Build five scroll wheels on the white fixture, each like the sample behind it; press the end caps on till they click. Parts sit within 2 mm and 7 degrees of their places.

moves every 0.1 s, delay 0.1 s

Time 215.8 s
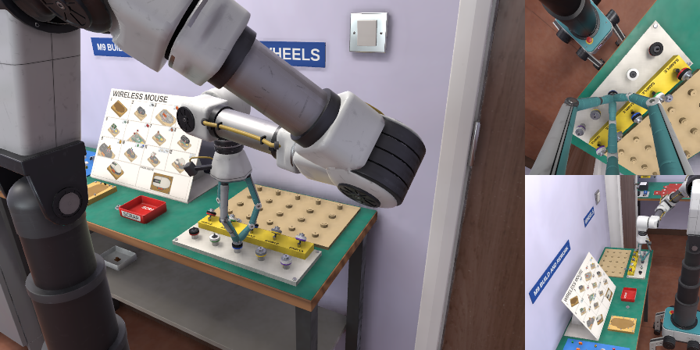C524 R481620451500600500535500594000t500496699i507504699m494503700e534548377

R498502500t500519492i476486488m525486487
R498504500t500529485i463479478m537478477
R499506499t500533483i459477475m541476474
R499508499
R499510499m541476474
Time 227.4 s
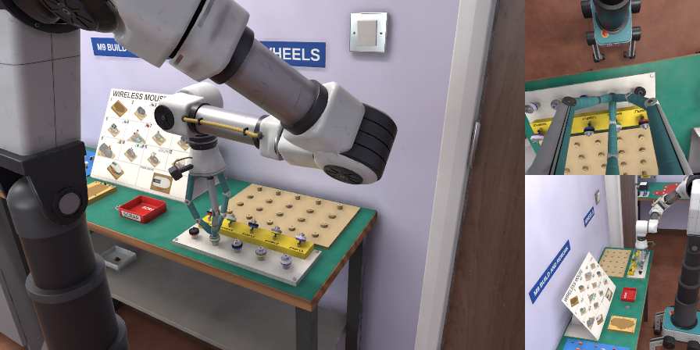C524 R467620460500600500466500594000t500493699i504502699m495503699e530548395

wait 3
R498500499
hold
hold
R499502499t500514494i483490491m518489491
R499505499t500524489i471483483m531482483
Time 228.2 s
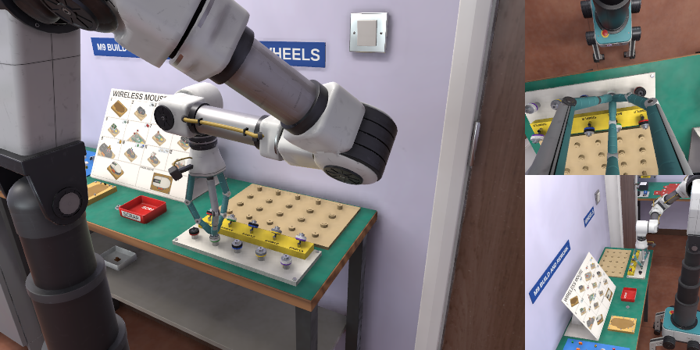C524 R467620460501600501467500594000t500493699i504502699m495503699e530548395

R499507499t500532484i461478475m540477474
R498509499e501499499
R499512499499500500500e501500499
R499514499
R499515499
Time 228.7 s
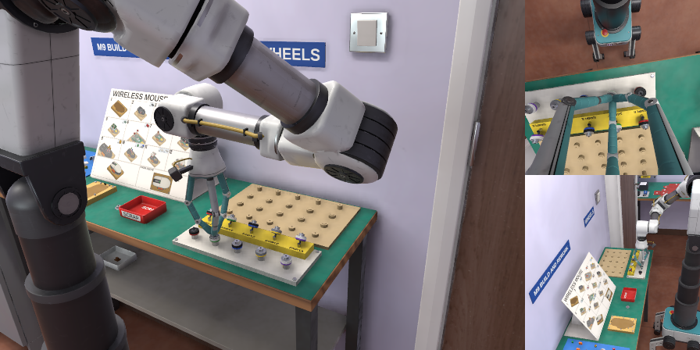C524 R467621460501600501466499594000t500493698i504502699m495503699e531547395

R499516499
hold
R499516498
hold
hold
R499512498
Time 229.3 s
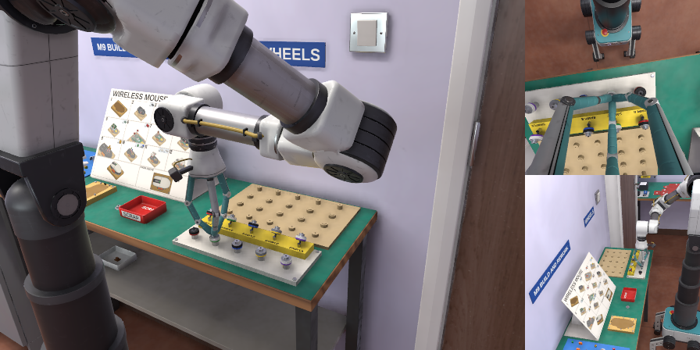C524 R467621460501600501466499594000t500493698i504502698m495503698e531547395

R499508498
R499504498
R499501498
R498499498
R498497498
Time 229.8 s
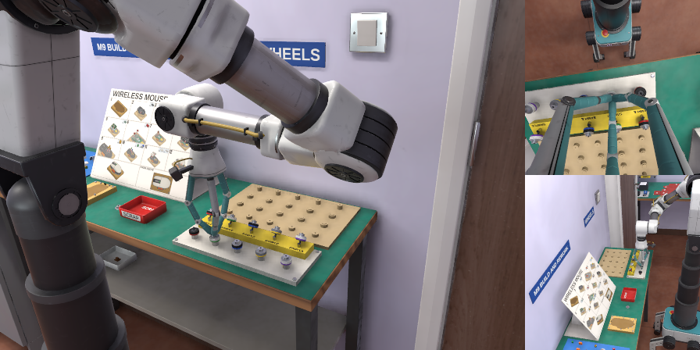C524 R467621460500600500466500594000t500493698i504502699m495503699e531547395

R498496498
R499495498
hold
R499497499
hold
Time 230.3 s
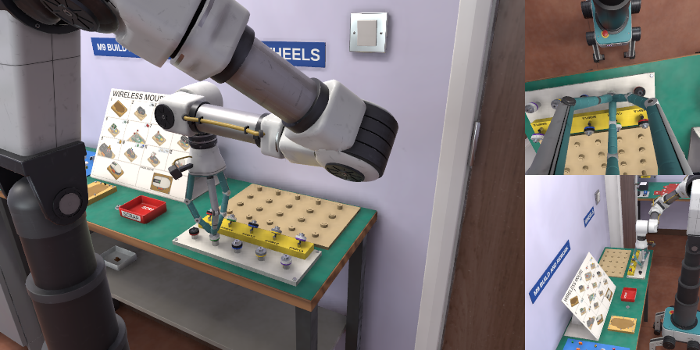C524 R467620460500600500466500594000t500493698i504502699m495503699e531547395

Rt500528486i462478475
hold
Rt500498503i498499501m501498501
hold
hold
Rt500502499i495497498m504498498
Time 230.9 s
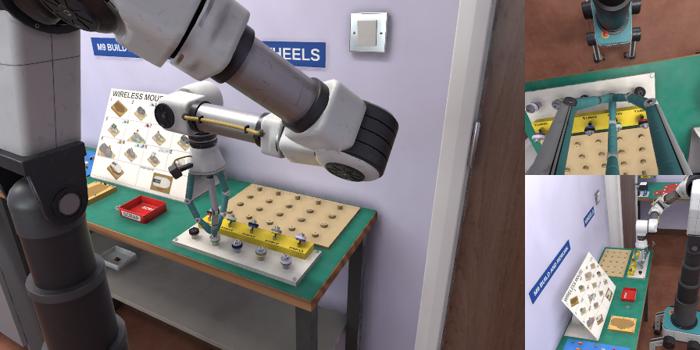C524 R467619460500600500466500594000t500494699i505502700m495503700e531547395

Rt500505498i492496496m507496497
R499499500
Ri492496497
hold
Rt500503499i494497498m505497498
Rt500498500i500500499m500500499
Rt500492500i507504499m493504499
Rt500490500i509506499m491505500
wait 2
Rm499501500
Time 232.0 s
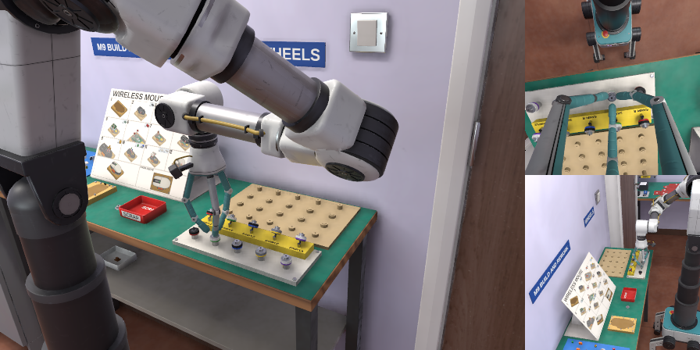C524 R467619460500600500466500594019t500484699i513508699m486508700e531547395

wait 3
R499501499
R499502499
R500503499
R500503500
hold
